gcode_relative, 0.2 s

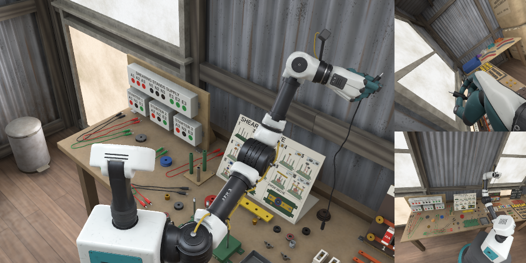R 398 -642 699, 44 -86 -26, -89 -45 0, 2, tips 18 34 106, 19 57 108, 7 45 63, -10 43 56, -22 42 51. Base. Camera -679 -311 1271, 80 13 -59, 16 -99 0

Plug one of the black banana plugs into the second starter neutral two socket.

G91 G1 X0.0 Y0.0 Z0.0 A0.0 B0.0 C0.0 S0.0
